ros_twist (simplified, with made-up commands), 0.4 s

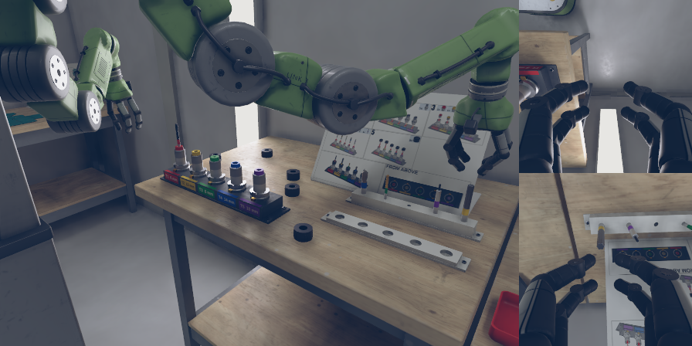R 623 -478 160, 25 1 -97, 0 100 1, 22, tips 18 -19 146, 18 19 147, -18 19 147, -18 -19 147. L 360 455 160, 14 0 -99, 0 100 0, 42, tips 18 29 146, 18 -29 146, -18 -29 147, -18 29 147. Base. Camera -162 -595 425, 68 63 -38, 66 -75 -4

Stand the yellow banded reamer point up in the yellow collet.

right_twist: {linear: {x: 0.003, y: -0.014, z: -0.017}, angular: {x: 0.00, y: 0.00, z: 0.00}}
right_gripper: {position: 0.022}
right_thumb: {thumb_x: 0.000, thumb_y: 0.000, thumb_z: 0.000}
right_index: {index_x: 0.000, index_y: 0.000, index_z: 0.000}
right_middle: {middle_x: 0.000, middle_y: 0.000, middle_z: 0.000}
right_ring: {ring_x: 0.000, ring_y: 0.000, ring_z: 0.000}
left_twist: {linear: {x: 0.000, y: 0.000, z: 0.000}, angular: {x: 0.00, y: 0.00, z: 0.00}}
left_gripper: {position: 0.042}
left_thumb: {thumb_x: 0.000, thumb_y: 0.000, thumb_z: 0.000}
left_index: {index_x: 0.000, index_y: 0.000, index_z: 0.000}
left_middle: {middle_x: 0.000, middle_y: 0.000, middle_z: 0.000}
left_ring: {ring_x: 0.000, ring_y: 0.000, ring_z: 0.000}
cmd_vel: {linear: {x: 0.000, y: 0.000}, angular: {z: 0.000}}
